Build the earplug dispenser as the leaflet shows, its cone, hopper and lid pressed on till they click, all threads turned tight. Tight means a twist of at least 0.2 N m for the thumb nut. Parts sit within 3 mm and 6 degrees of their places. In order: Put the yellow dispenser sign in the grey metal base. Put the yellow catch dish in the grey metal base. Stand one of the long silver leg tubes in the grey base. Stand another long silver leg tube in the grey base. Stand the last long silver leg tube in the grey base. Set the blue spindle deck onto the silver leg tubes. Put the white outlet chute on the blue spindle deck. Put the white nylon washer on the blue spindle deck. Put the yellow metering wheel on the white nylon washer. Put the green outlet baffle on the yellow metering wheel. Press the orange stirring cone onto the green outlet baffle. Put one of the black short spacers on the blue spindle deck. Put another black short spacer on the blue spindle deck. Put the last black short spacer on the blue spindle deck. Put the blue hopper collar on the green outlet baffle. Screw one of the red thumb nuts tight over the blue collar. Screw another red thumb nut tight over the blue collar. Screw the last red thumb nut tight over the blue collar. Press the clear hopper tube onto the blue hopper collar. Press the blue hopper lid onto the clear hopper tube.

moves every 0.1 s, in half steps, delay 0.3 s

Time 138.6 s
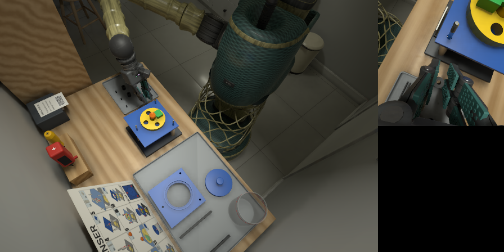C562 R471690386531591471431500428017e424648518

R545462463
R536484470498500498500
R521498483
R506506494
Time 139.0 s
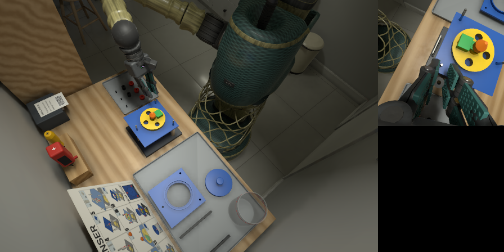C562 R480673378530591471431500428017e424637506

hold
hold
hold
R502500500
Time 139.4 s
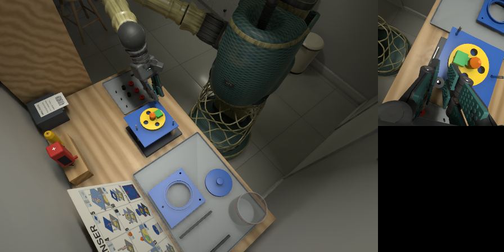C562 R484673375531590470431500428017e424636504

hold
R502504500
R502506500
R500510500
R500512500
